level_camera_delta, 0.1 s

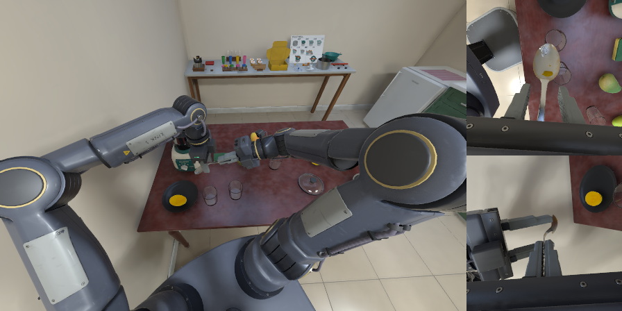R -40 423 349, -90 43 4, 43 90 -4, 2. L -94 453 354, 9 100 -1, 7 0 100, 40. Base. Head -26 49. Camera 1579, 0 75 66, 100 0 0

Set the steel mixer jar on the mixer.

R500500500500500500498 L500500499500500501460 B500500500 E501500
